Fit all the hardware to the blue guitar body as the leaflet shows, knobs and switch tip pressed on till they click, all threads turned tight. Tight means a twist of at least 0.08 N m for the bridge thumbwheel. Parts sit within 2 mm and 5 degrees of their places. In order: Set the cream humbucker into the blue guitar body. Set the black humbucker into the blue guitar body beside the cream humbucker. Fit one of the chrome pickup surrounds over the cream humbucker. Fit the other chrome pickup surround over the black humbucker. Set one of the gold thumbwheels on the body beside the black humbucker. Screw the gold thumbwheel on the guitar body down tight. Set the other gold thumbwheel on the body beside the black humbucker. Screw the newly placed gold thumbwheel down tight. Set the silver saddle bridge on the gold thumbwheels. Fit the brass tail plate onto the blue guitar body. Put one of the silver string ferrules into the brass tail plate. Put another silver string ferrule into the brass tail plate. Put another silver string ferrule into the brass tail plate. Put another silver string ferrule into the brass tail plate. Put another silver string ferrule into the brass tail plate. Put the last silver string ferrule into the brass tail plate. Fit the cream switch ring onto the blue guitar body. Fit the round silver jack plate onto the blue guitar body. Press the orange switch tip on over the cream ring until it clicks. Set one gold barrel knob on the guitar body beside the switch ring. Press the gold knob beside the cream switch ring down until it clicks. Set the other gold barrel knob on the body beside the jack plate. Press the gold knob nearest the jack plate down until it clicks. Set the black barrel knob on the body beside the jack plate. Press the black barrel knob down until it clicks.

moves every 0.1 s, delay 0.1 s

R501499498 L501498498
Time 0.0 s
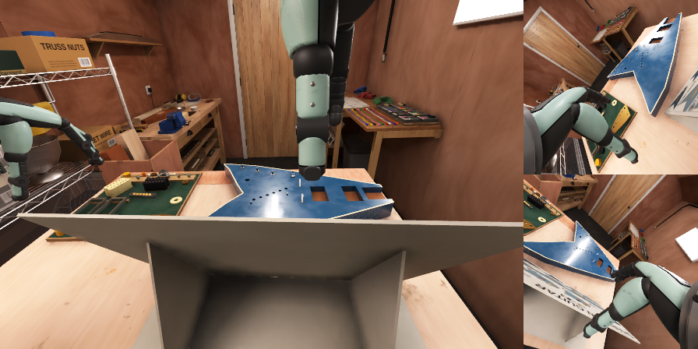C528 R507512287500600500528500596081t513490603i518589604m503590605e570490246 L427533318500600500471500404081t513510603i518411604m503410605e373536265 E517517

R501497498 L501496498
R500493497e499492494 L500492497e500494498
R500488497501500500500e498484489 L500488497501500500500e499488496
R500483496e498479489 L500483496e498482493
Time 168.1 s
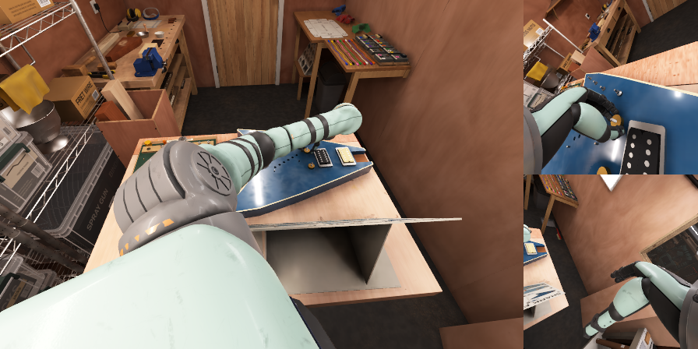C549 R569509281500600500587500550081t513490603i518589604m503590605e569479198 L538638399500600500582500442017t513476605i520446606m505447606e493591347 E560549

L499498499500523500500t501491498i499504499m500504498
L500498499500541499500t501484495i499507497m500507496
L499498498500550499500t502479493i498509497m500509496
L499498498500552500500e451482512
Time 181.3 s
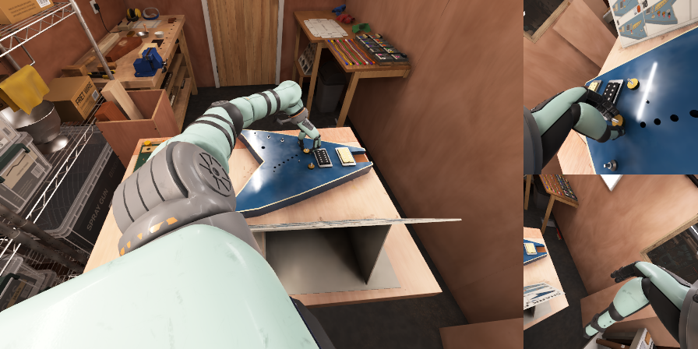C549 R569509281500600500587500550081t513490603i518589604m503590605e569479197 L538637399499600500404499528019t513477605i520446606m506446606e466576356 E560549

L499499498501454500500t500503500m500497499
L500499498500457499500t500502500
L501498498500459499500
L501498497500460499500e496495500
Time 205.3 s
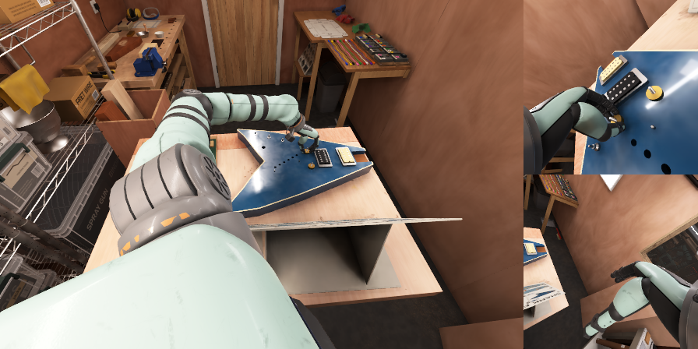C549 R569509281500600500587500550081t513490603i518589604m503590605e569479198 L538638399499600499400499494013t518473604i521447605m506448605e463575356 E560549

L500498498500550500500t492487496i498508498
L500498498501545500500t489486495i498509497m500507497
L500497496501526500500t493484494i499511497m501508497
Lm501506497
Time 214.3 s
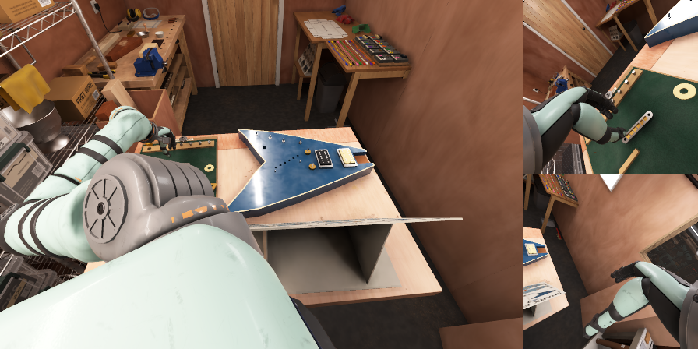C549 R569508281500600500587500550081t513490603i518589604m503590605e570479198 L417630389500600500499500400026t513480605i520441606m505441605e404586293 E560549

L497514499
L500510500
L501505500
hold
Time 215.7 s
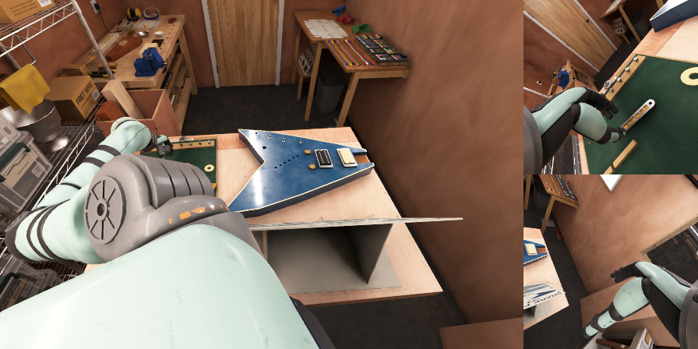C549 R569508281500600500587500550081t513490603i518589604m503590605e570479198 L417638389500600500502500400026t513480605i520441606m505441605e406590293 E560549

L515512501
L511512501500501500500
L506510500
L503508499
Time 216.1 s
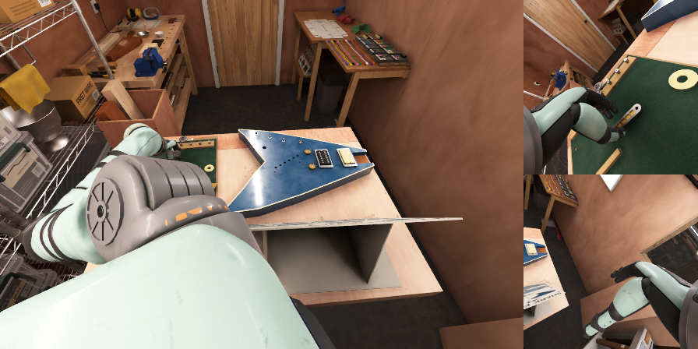C549 R569509281500600500587500550081t513490603i518589604m503590605e570479198 L421643389500600499501499400026t513480605i520441606m505441605e408594294 E560549

L501506499
L500503499
L500501499
hold
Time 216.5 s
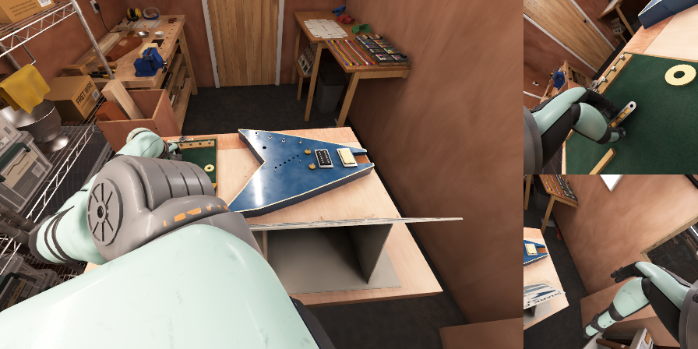C549 R569508281500600500587500550081t513490603i518589604m503590605e570479198 L421646389500600500501500400026t513480605i520441606m505441605e409595294 E560549

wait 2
Lt500494500i500506500m500505500
hold
Lt500494500i500506500m500505500
Lt500495500i500506500m500505500
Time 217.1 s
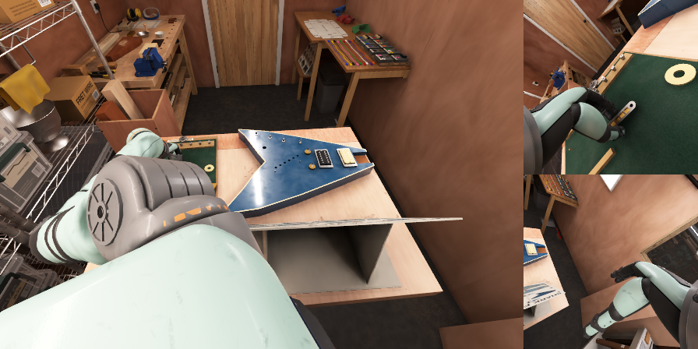C549 R569509281500600500587500550081t513490603i518589604m503590605e570479198 L421646389500600500501500400017t513475605i520446606m505445605e409595294 E560549

Lt500495500i500506500m500505500
Lt500499500i500502500m500506500
Lt500495498i499503499m500502499
Lt501488496i499505498m500504498
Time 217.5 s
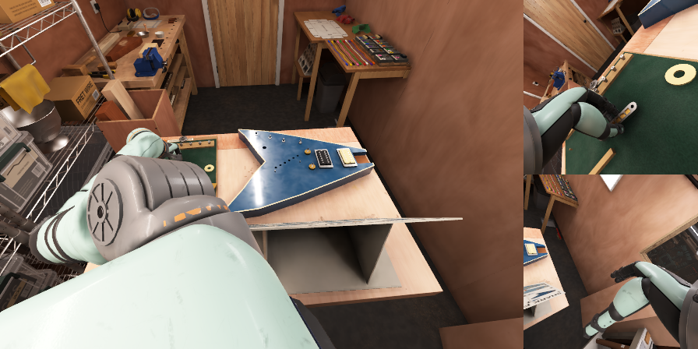C549 R569509281500600500587500550081t513490603i518589604m503590605e570479198 L421646389500600500501500400013t513474605i520449606m505450606e409595294 E560549

Lt502481493i498508497m499505496
Li498509497m499507497
Lm499508497
hold
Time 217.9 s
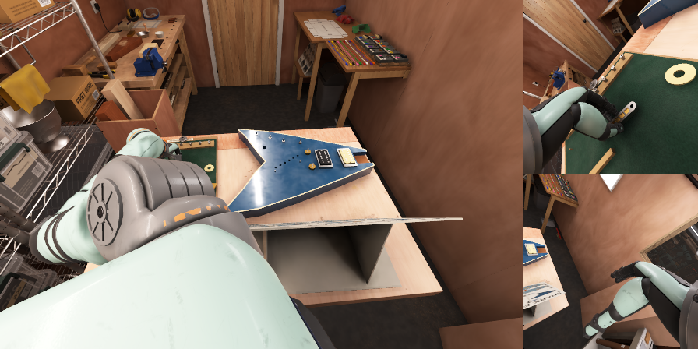C549 R569508281500600500587500550081t513490603i518589604m503590605e570479198 L421646389500600500501500400010t513472604i520450606m505449605e409595294 E560549

L501496499m500508496
L501494499
L501485500
L501473500
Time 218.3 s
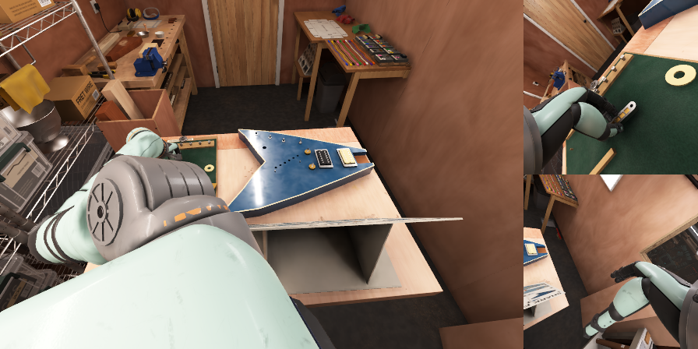C549 R569508281500600500587500550081t513490603i518589604m503590605e570479198 L421644389500600499501499400010t513472604i519450606m505450605e408594294 E560549

L505465499500501500500e492486502
L511462499500504500500
L524469499500508500500
L539482499500514499500
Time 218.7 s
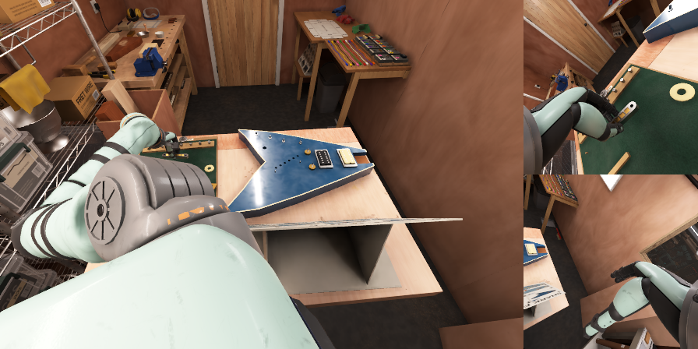C549 R569509281500600500587500550081t513490603i518589604m503590605e570479198 L425630390500600500496500400010t513472604i519450606m505450605e405587296 E560549

L548491500500518499500
L552495500500518500500
L553497500500518500500
L552497500500519499500e509504522
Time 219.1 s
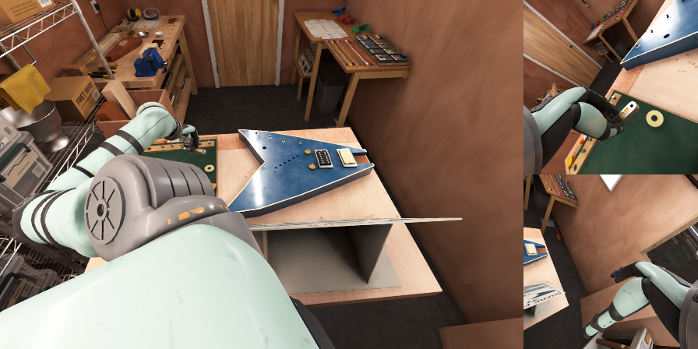C549 R569509281500600500587500550081t513490603i518589604m503590605e570479198 L446627390500600500471500404010t513472604i519450606m505450605e406587303 E560549

L551497499500519499500e511505523
L551497499500519500500e512503525
L551497499500519500500e514501527
L551497499500518499500e517502528
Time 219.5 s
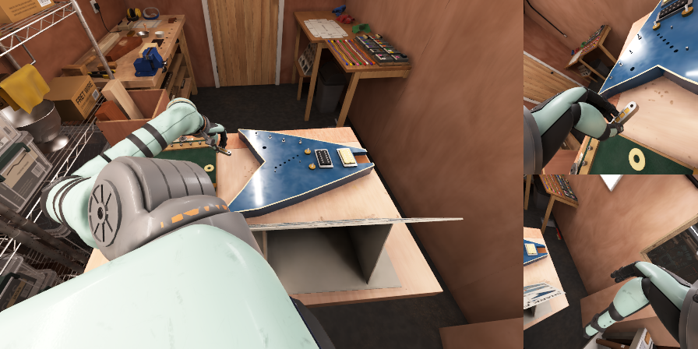C549 R569508281500600500587500550081t513490603i518589604m503590605e570479198 L468627390499600500445500417010t513472604i519450606m505450605e412588314 E560549

L551498499500518499500
L551498499500519499500
L552498500500519499500
L551498500500518500500
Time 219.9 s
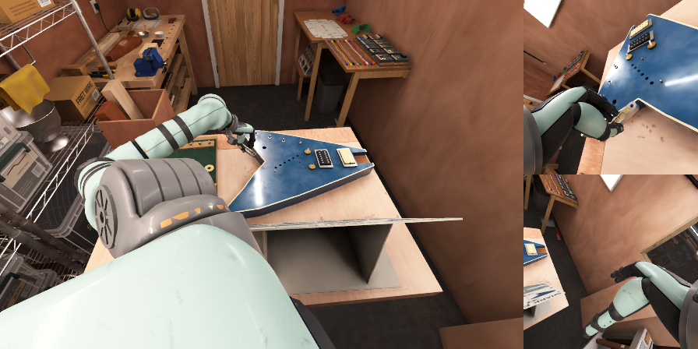C549 R569509281500600500587500550081t513490603i518589604m503590605e570479198 L490627390500600500424500435010t513472604i519450606m505450605e421588327 E560549

L551499499500518500500t501483494i499510496m500507497e532505528
L551499499500519499500e535507525
L551498499500519499500e538505524
L549498499500518499500e540504522
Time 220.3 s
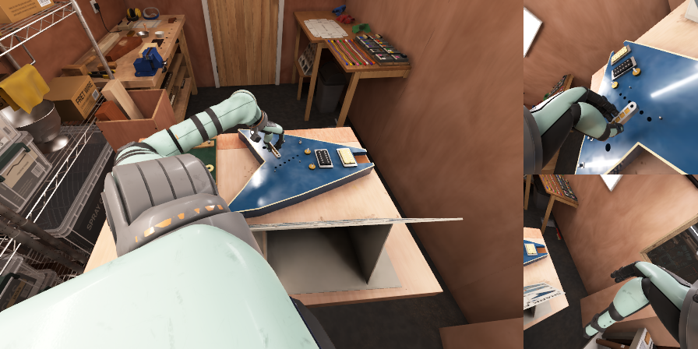C549 R569509281500600500587500550081t513490603i518589604m503590605e570479198 L513627390500600500409500459010t512472604i520450605m506449605e436589339 E560549

L546499498500516499500e540505519
L541499498500515499500
L535499498501513499500
L528500499501510500500
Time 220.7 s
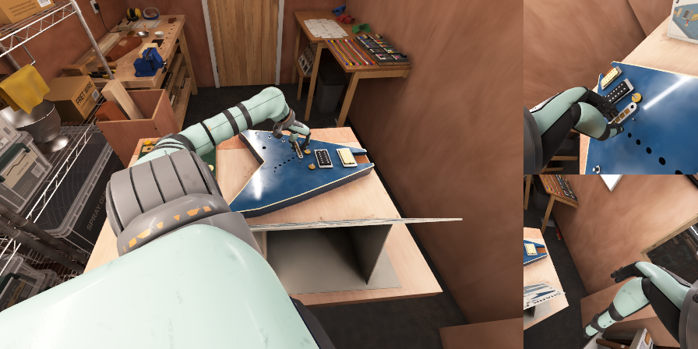C549 R569509281500600500587500550081t513490603i518589604m503590605e569479198 L532628390500600499401500483010t512472604i520450605m506449605e452591346 E560549

L519503499500507500500
L510505498500504499500
L504503498
L501500498
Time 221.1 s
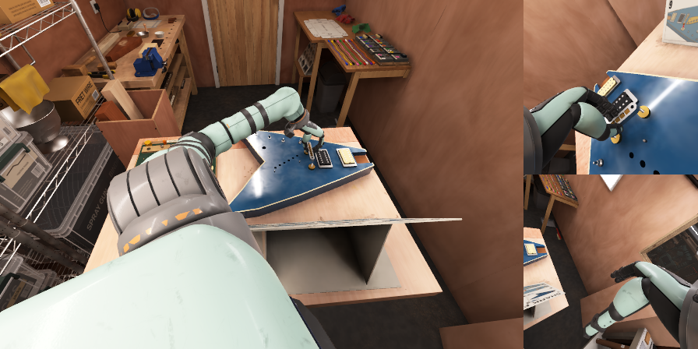C549 R569509281500600500587500550081t513490603i518589604m503590605e569479198 L539630390500600499400500492010t512472604i520450605m506449605e458592347 E560549

hold
hold
hold
hold
hold
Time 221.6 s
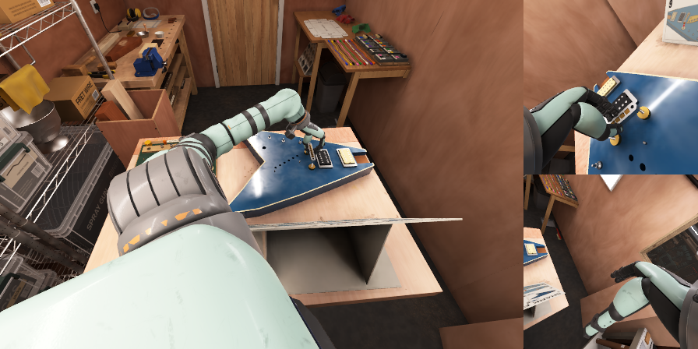C549 R569509281500600500587500550081t513490603i518589604m503590605e569479198 L540630390500600500400500492010t512472604i520450605m506449605e458593347 E560549

L498498498
hold
Lt503483494i498508497m499508496
hold
hold
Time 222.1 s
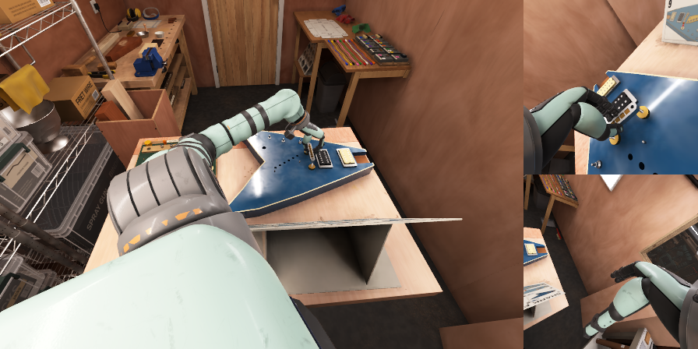C549 R569509281500600500587500550081t513490603i518589604m503590605e569479198 L539630390500600500400500492010t513472604i520450605m506449605e458593347 E560549

hold
L500499498500499501500
L500500497500498501500
L500500497500497501500
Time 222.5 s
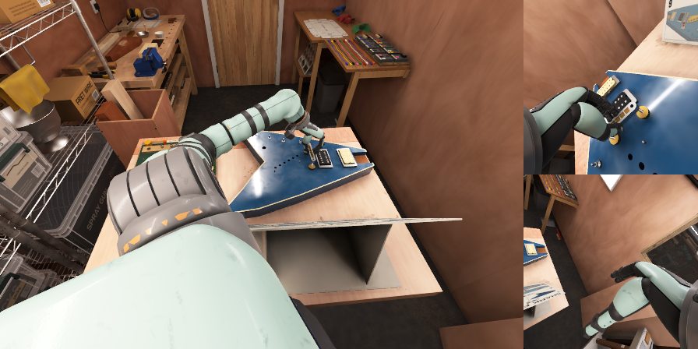C549 R569509281500600500587500550081t513490603i518589604m503590605e569479198 L540631390500600500400500491010t513472604i520450605m505450605e458593347 E560549

L500501497500497501500
L500500498
L500500498
L500500499
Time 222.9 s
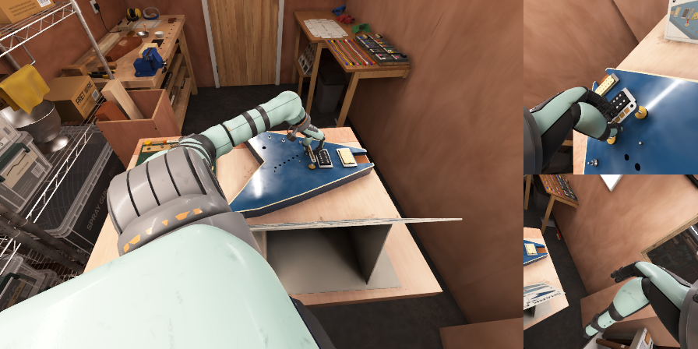C549 R569509281500600500587500550081t513490603i518589604m503590605e569479198 L540632389499600499401498488010t513472604i520450605m505450605e458593346 E560549

L500500499
hold
L499500498
L499502498
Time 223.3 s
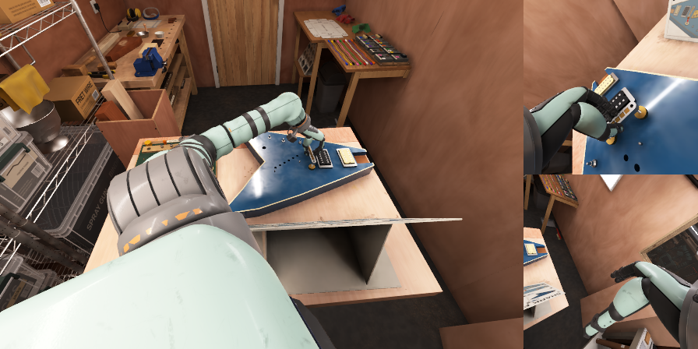C549 R569509281500600500587500550081t513490603i518589604m503590605e569479198 L540632389499600499401499488010t513472604i520450605m505450605e458593346 E560549

L499503498
L499503499
L500503499
L500503498
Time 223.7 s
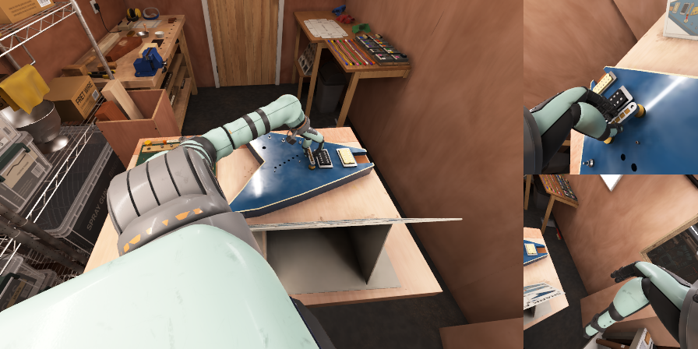C549 R569509281500600500587500550081t513490603i518589604m503590605e569479198 L540635389499600499401498488010t513472604i520450605m505449605e459594346 E560549

L500502498
L500501499
hold
hold
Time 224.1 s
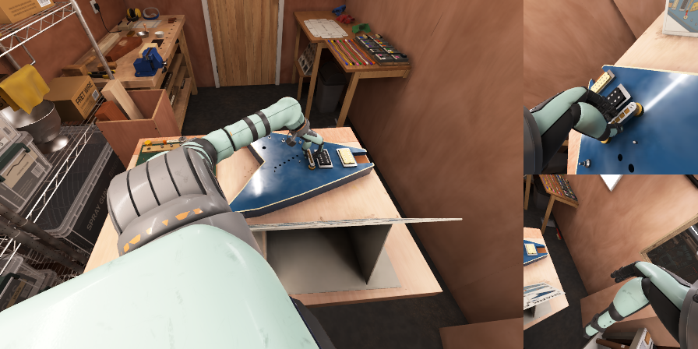C549 R569509281500600500587500550081t513490603i518589604m503590605e570479198 L540636389499600499401499488010t513472604i520450605m505449605e459595345 E560549

hold
Lt501487496i499507498m500506498
Lt500496499i500502499m500502499
Lt500501500i500499500m500499500
Lt500501500i500499500m500499500
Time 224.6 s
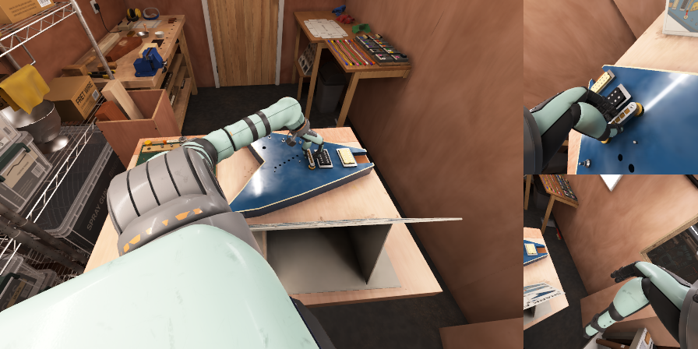C549 R569509281500600500587500550081t513490603i518589604m503590605e569479198 L540636389499600499401499488013t512474605i520449605m506448605e459595346 E560549

Lt500501500i500498500m500498500
Lt500502500i500497500m500497500
Lt500504500i500495500m500495500
Lm500497500
Lm500498500
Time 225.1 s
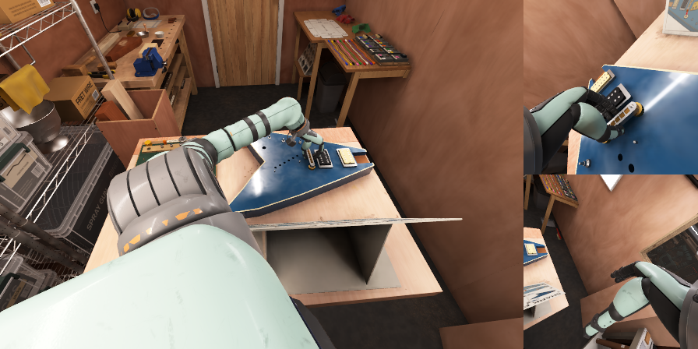C549 R569509281500600500587500550081t513490603i518589604m503590605e569479198 L540636389499600499401499488021t512477605i520444605m506444605e459595345 E560549

hold
L499497498
L499494498
L500491498
L500488499
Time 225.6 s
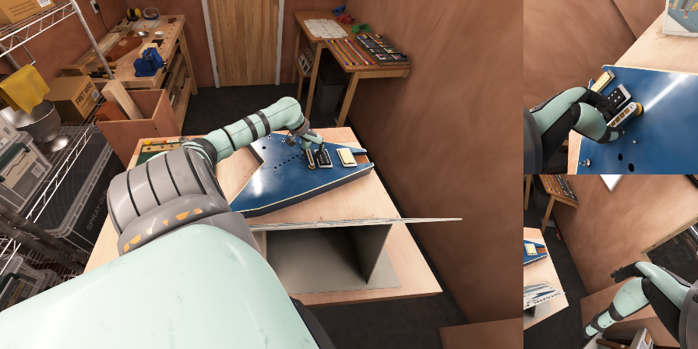C549 R569509281500600500587500550081t513490603i518589604m503590605e569479198 L539635389499600499401498488022t512478605i520443605m506444605e458594346 E560549

L500485499
L500482499
L500481498
L499488498
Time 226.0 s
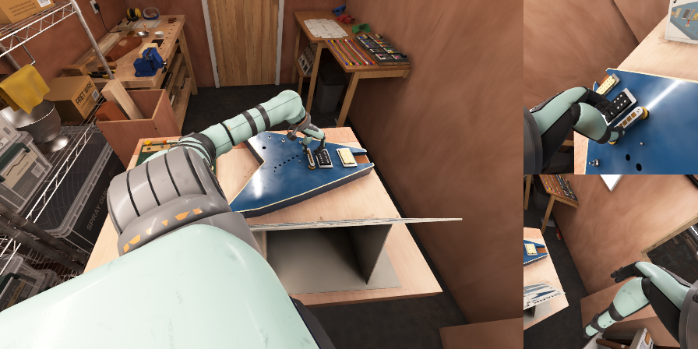C549 R569509281500600500587500550081t513490603i518589604m503590605e569479198 L540629389499600500401499488022t512478605i520443605m506444605e458591348 E560549

L499495499
hold
hold
B499500500
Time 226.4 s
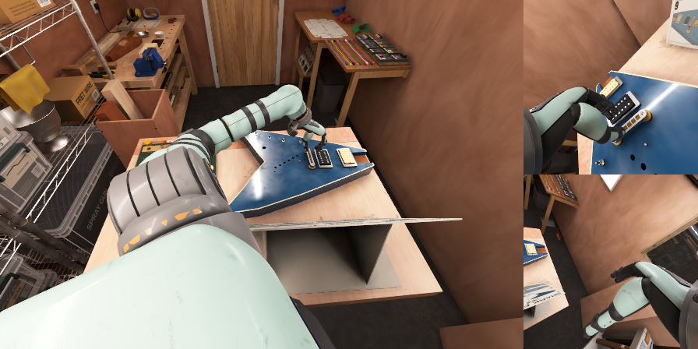C549 R569509281500600500587500550081t513490603i518589604m503590605e569479198 L540627389499600499401499488022t512478605i520443605m506444605e458590348 E560549

B490501500
B476503501
B465505501
L491495494501500499500 B464505501
